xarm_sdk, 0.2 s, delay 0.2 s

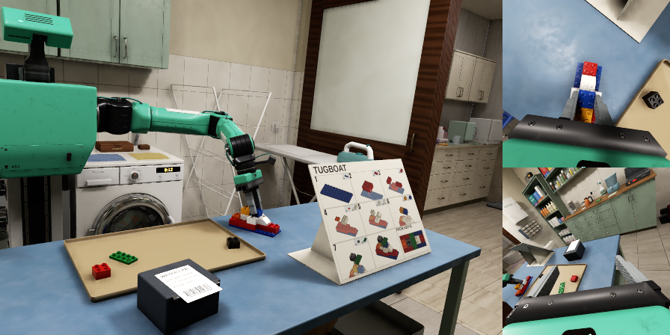R 569 -209 227, 83 48 -27, 39 -86 -33, 110. L 567 537 67, 31 15 -94, 43 -90 0, 31. Base. Camera 1438 -189 431, -77 61 -20, 61 79 8
right.set_servo_cartesian([568.9, -209.1, 227.5, -129.0, -64.9, -23.7])
right.set_gripper_position(850)
left.set_servo_cartesian([567.0, 536.6, 67.3, -179.7, -20.5, 25.4])
left.set_gripper_position(237)
base.move(0.0, 0.0, 0.0)

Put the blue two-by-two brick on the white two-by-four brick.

right.set_servo_cartesian([569.7, -208.4, 227.3, -129.0, -64.9, -23.7])
left.set_servo_cartesian([566.9, 535.6, 67.0, -179.9, -20.0, 25.4])
left.set_gripper_position(322)
base.move(-0.1, 0.0, 0.0)
